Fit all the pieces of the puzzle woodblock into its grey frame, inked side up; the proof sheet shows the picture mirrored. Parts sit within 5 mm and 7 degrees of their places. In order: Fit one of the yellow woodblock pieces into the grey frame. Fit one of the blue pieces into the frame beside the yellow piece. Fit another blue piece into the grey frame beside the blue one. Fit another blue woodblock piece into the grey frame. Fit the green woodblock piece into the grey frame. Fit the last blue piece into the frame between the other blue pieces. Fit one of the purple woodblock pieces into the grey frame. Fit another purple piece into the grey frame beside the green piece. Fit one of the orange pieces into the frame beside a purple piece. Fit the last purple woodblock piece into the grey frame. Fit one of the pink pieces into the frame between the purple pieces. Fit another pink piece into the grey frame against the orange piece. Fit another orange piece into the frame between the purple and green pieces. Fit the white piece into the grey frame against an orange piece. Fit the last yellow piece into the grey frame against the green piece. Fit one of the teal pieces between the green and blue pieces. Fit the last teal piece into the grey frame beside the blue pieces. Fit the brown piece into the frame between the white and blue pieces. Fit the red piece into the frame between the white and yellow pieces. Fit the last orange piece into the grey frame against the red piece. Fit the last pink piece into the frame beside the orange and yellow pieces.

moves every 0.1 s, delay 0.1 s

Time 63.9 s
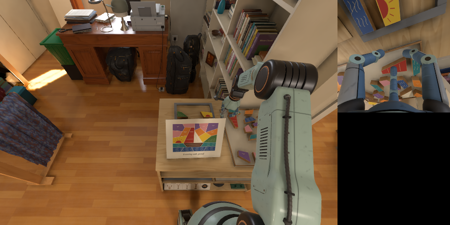C553 R591681385500600501581499559048t500468647i527516647m472516647e573563321

R532500497500542500500
R532500498500542500500
R532500497500542500500
R532500497500543500500
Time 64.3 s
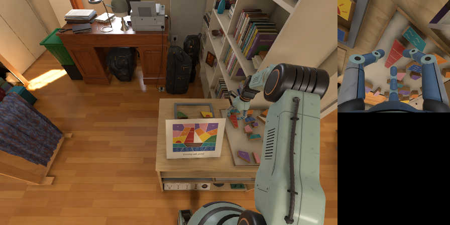C553 R605681384500600501600500499048t500468647i527516647m472516647e580565320

R533500497500543500500
R532500497500542500500
R530500498500540500500
R528501498499537500500
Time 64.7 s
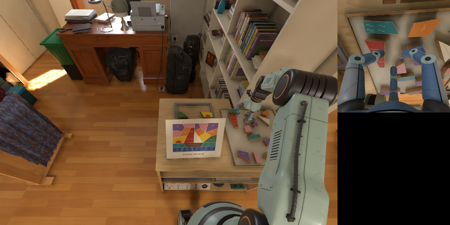C553 R620681383499600501579501439048t500468647i527516647m472516647e588569318

R525501498499533499500
R521502498500528499500
R517504499500521500500
R510509499500514500500
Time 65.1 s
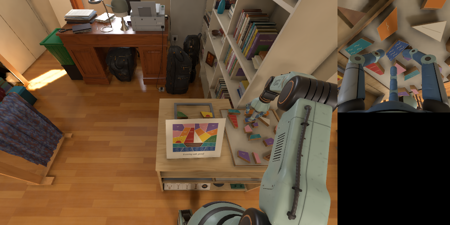C553 R631681382500600501539501408048t500468647i527516647m472516647e594573317

R506510499500508500500
R503505500
R500502500500501500500
hold
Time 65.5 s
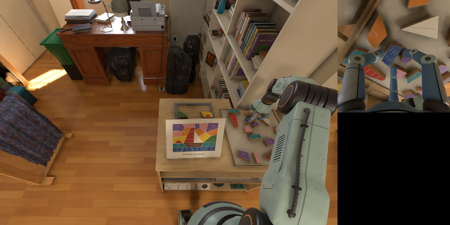C553 R634684381499600501526501403048t500468647i527516647m472516647e596577317

R500500500
R501502500i501501500
R501506499
R501509498
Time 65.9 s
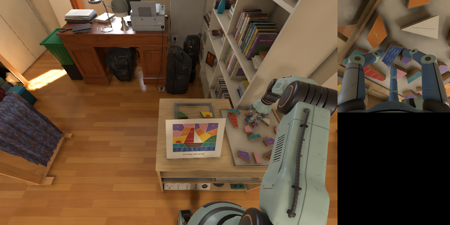C553 R634685381499600501525501403048t500468647i527516647m472516647e596578318

R500511499
R500511500
R500509500
R500505500
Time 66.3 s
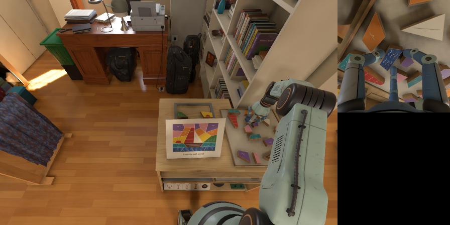C553 R634689381499600501525501403048t500468647i528516647m472516647e596581318

hold
hold
hold
Rt500506500i495497500m505497500
hold
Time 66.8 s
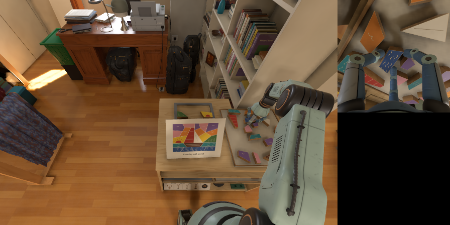C553 R634690381499600501525501403048t500468647i528516647m472516647e596581318

Rt500506500i495497500m505497500
Rt500501499i495497499m501499499
Ri495496499
Ri495496499
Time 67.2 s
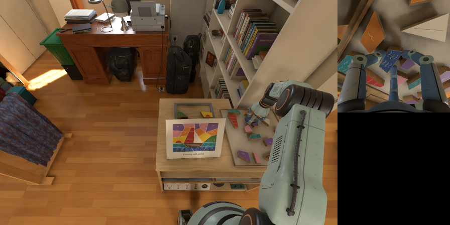C553 R634690381499600501525501403040t500471647i523514647m476514647e596581318

Ri498498500
Rt500505499i497498499m505497499
Rt500509498i494495497m509495497
Rt500509497i493495496
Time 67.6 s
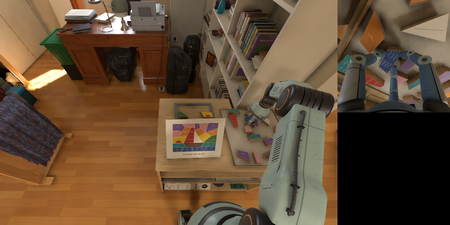C553 R634690381499600501525501403039t500471647i521513647m476514646e596581318

R500496500t500509497i493494496m506495497
R500486500i496494498m502494498
R495478500500495500500i498494499m501494499
R483476500500486500500i500494499m500494499
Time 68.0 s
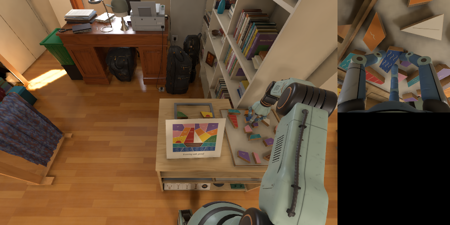C553 R634686381500600501526501404031t500472647i516512645m482513645e596579318

R470480500500475500500
R458489500500466500500
R452496499499461500500
R449499499499459500500
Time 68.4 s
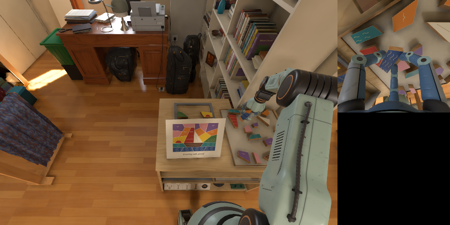C553 R619680381500600501563501422031t500472647i517512645m482512645e589568318

R450500499499459500500i501493499m500494499
R451500498499459500500
R451499498499459501500
R450499499499459501500i501494500m499494500
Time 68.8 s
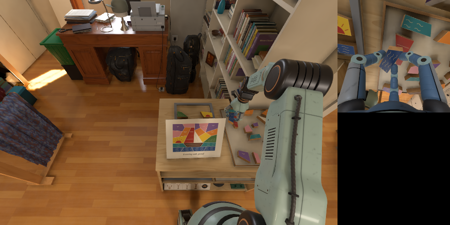C553 R600680381501600500594499467032t500471647i517512645m482512645e577561319

R450500499499459501500
R450500499499458501500
R450500499499458501500
R450500499499459501500
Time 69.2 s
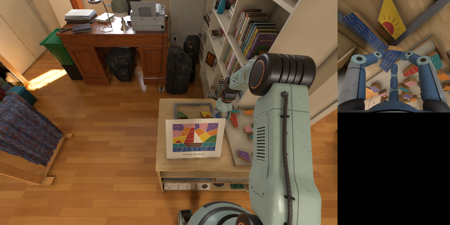C553 R575680380501600499593499537032t500471647i517512645m482512646e565557320

R450500499499459502500
R450500499499458502500
R453500499499460501500
R456500499499464501500
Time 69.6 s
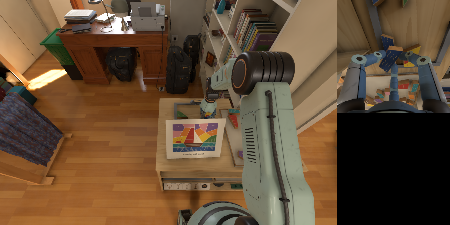C553 R553680380501600498553501585032t500471647i517512646m482512646e553555321

R462500499499469501500
R468500499499473501500
R475503500499479501500
R483507500499487501500
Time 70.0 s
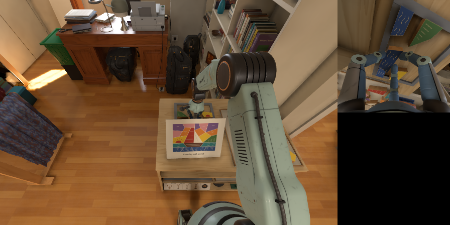C553 R537680380502600497511502599032t500471647i517512646m482512646e544556321

R491508500500493501500
R497505500
hold
hold
